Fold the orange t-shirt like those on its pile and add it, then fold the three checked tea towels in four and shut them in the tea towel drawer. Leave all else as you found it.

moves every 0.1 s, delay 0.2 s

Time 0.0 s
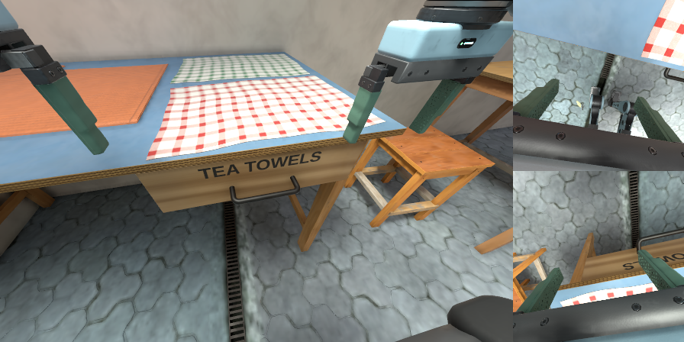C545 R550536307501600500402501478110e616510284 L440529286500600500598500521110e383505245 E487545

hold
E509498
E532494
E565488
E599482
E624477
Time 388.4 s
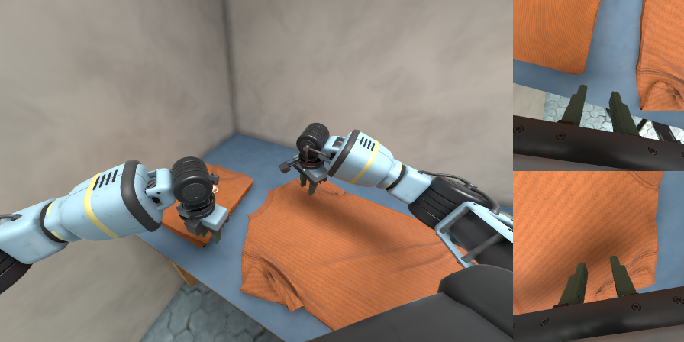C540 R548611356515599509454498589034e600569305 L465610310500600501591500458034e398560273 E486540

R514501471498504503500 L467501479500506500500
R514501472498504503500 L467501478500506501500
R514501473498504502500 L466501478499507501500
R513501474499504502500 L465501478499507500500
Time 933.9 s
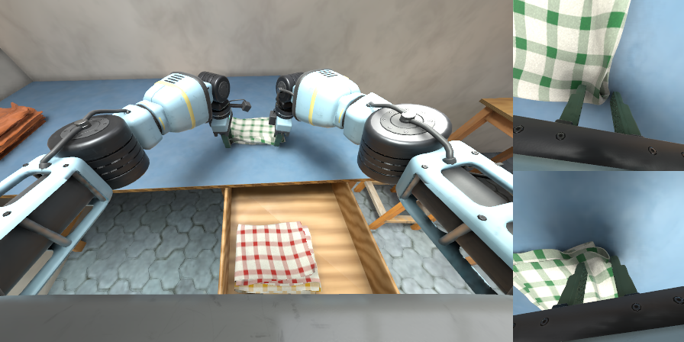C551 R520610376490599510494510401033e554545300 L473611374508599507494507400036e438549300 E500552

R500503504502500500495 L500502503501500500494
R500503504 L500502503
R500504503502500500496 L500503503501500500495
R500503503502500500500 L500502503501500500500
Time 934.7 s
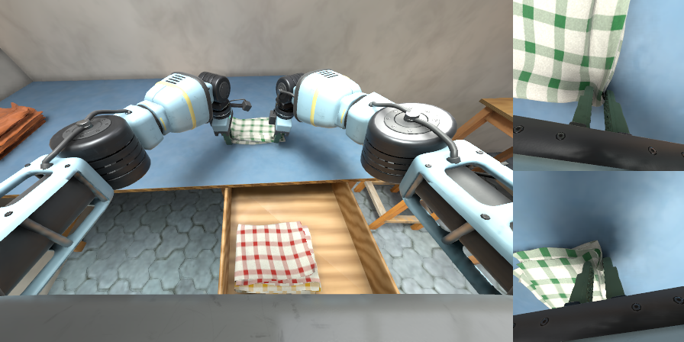C551 R521610378490598516494515401016e556545300 L474611376508599510494511401017e439549300 E500552

R500504503500500500494 L499503504503500500494
R500504504500500500494 L499503504503500500494
R501505505 L498504504
L498504504
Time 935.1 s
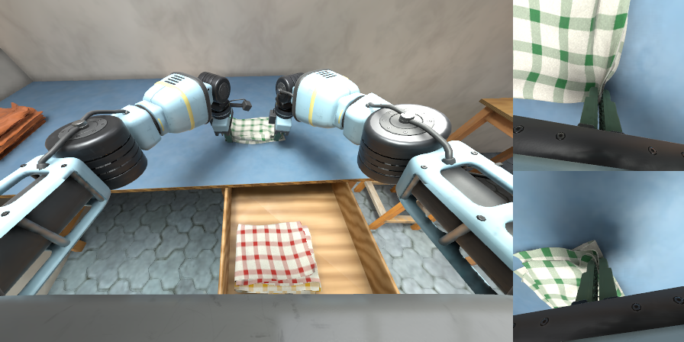C551 R520610380490598516494516401004e554545300 L474610377508599514494515401005e437550300 E500552

R501504502 L499503503
hold
hold
R501504500
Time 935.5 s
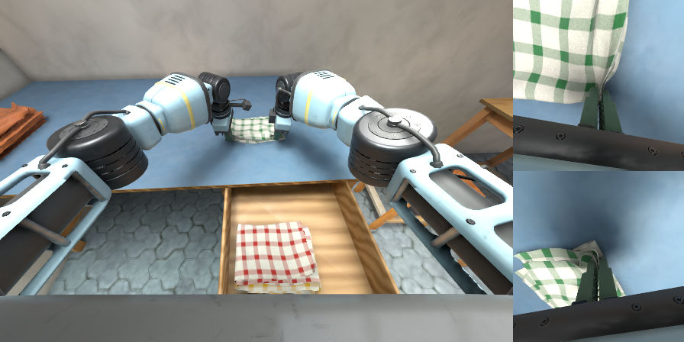C551 R520610381491598517494516401004e550547300 L474610378508599515494515401005e438550300 E500552

hold
hold
R501504499 L498503500
R501504496 L498503498
R501504492 L498502496
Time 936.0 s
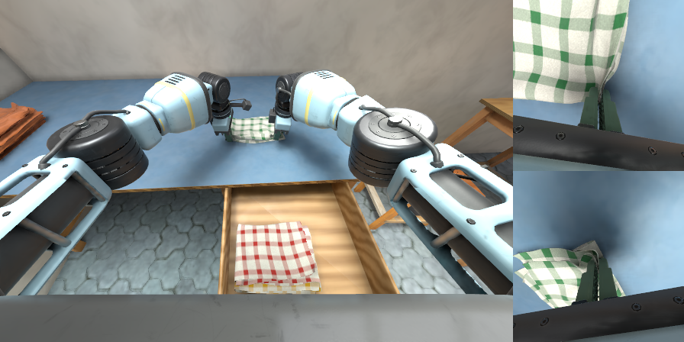C551 R520610381491598517494516401004e550547300 L474610378508599515494515401005e438550300 E500552

R500504488 L498503492
R500504485 L498503490500499500500
R500504484 L498503490
R500504484 L498503490
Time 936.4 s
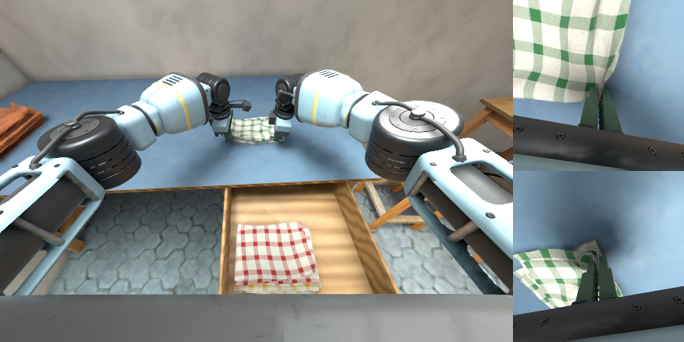C552 R520610378491598517494517402004e558544300 L474610376508598515494516401004e433550300 E500552

R500505485 L498503489
R500505485 L498504489
R500505484 L498504490
R499505483 L498503490
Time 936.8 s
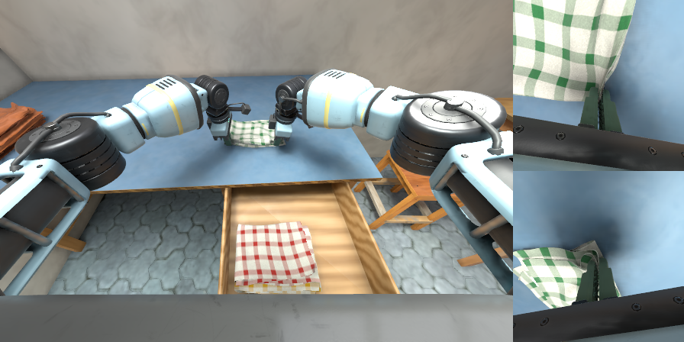C551 R520610372491598517494517402004e567540300 L474610372509598516494516401004e426550300 E500552

R500505484 L498504489
R500505484 L499504489
R500506484 L498504489
R499506484 L498504489
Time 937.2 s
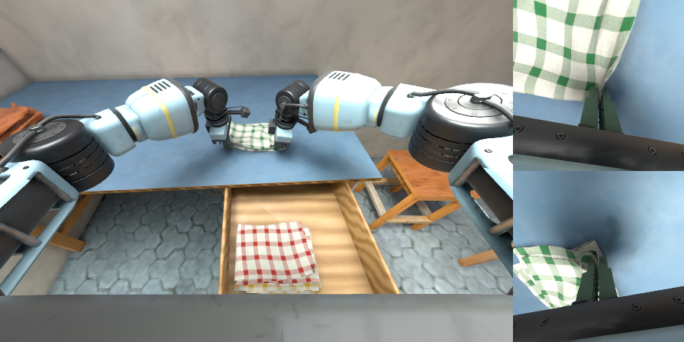C551 R520610366491598518494517402004e573538300 L473610367509598516494516402004e421550299 E500552

R500505483 L498504490
R500505484 L498504491
R500506488 L499504492
R500506492 L499504494
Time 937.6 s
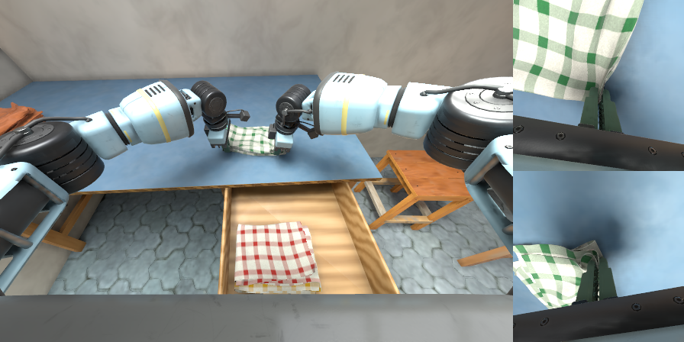C551 R519611359491598518494517402004e577535299 L473610363509598516494517402004e417551298 E500552

hold
hold
hold
hold
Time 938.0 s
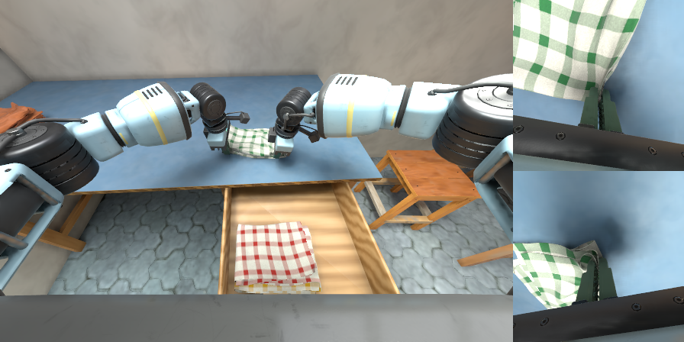C551 R519611356491598518494517402004e579535299 L473610361509598516494516402004e415551297 E500552

R501502498499500500500
R501499499500500500500
R501495501502500499500
R501491503503500499500
R500490506505500499500
R500491511507500500500
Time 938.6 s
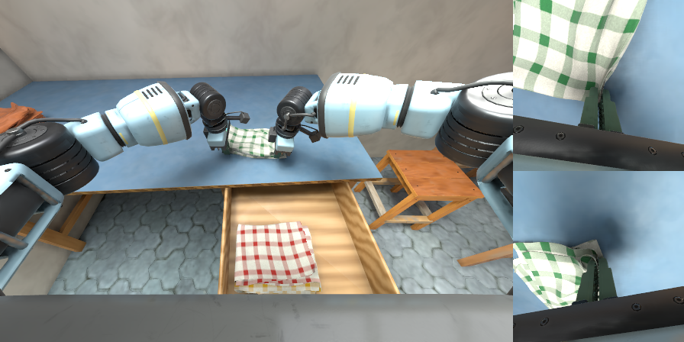C552 R519609356491598519494518402004e580534298 L473610361509598516494516401004e415551297 E500552

R500494513507499500500
R500497514507500500500
R500503512507500499500
R500507510506500499500
